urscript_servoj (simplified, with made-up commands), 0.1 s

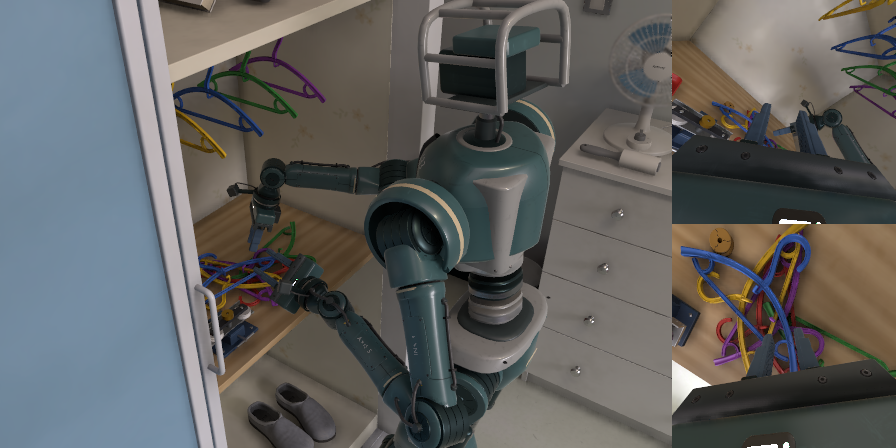R joints 55 -8 -40 47 32 -78 -12, 605 38 89, 22 23 -95, 72 -69 0, 28. L joints -36 27 -3 139 -44 -15 -79, 389 228 233, 99 -16 4, -15 -77 62, 36. Torso joints 459. Base. Camera -388 1065 1084, 48 -68 -55, -82 -57 -1
right: servoj([0.9578, -0.1401, -0.7065, 0.8271, 0.5582, -1.3668, -0.2018])
right: rq_move(189)
left: servoj([-0.6227, 0.4750, -0.0580, 2.4293, -0.7751, -0.2605, -1.3775])
left: rq_move(171)
set_torso([0.459])
set_base([0.000, 0.000, 0.0000])

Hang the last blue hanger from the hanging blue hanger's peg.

right: servoj([0.9635, -0.1344, -0.7031, 0.8127, 0.5740, -1.3543, -0.2492])
left: servoj([-0.6275, 0.4906, -0.0645, 2.4334, -0.7599, -0.2717, -1.3740])
